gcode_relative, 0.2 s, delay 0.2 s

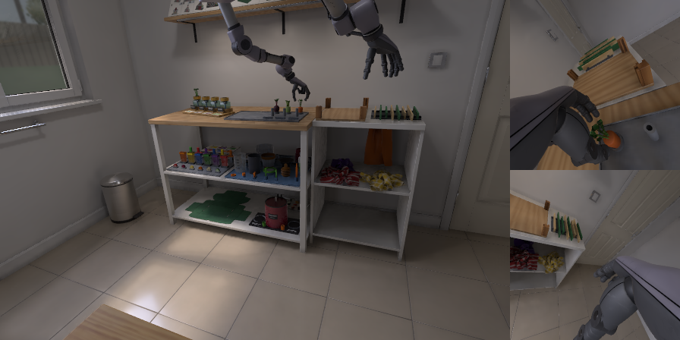R 354 -517 1131, 0 0 -100, 100 0 0, 96, tips 15 -12 123, 26 105 124, 5 106 125, -16 106 122, -40 102 103. L 527 193 962, 0 0 -100, -87 50 0, 49, tips 15 -15 124, 23 -79 125, 5 -79 125, -11 -40 66, -27 -37 60. Base. Camera -519 -1252 1206, 40 84 -37, 89 -45 -6

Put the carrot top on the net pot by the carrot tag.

T2 G91 G1 X0.0 Y0.4 Z-18.4 A0.0 B0.0 C0.0 S35.8
T2 M100 (thumb) 0.0 -1.7 0.0
T2 M100 (index) -0.3 3.1 0.0
T2 M100 (middle) 0.0 2.9 0.0
